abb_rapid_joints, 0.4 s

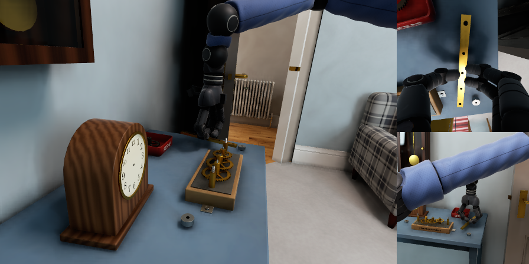R joints 117 45 -125 113 -69 11 -111, 709 -294 35, 0 0 -100, -8 -100 0, 8, tips 0 -17 159, 15 14 160, -15 14 161. Torso joints 540. Base. Camera 443 401 299, 38 -87 -32, -91 -42 7
MoveAbsJ [117.2,45.0,-125.1,112.9,-68.8,11.1,-111.0], vmax, fine, tool0;
g_MoveTo 8.5;
Set_thumb [0.0,-17.1,159.2];
Set_index [15.2,13.9,160.4];
Set_middle [-15.2,13.8,160.7];
Set_torso [540.2];
Set_base [0.0,0.0,0.0];

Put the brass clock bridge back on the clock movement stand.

MoveAbsJ [117.6,45.0,-124.8,112.9,-69.3,11.7,-110.1], vmax, fine, tool0;
g_MoveTo 0.0;
Set_thumb [0.0,-11.1,155.9];
Set_index [15.2,9.2,158.1];
Set_middle [-15.2,8.9,158.4];
